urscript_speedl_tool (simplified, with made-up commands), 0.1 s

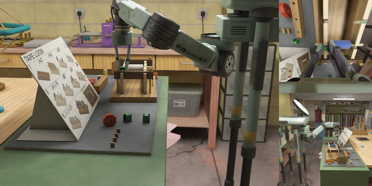R -72 307 1381, -1 100 0, 100 1 -2, 19. Base. Camera 1306, 0 29 96, 100 0 0

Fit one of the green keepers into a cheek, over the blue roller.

speedl(in_tool([0.000, 0.000, -0.030, 0.03, 0.02, -0.01]), a=5)
rq_move(186)
set_base([0.000, 0.000, 0.00])
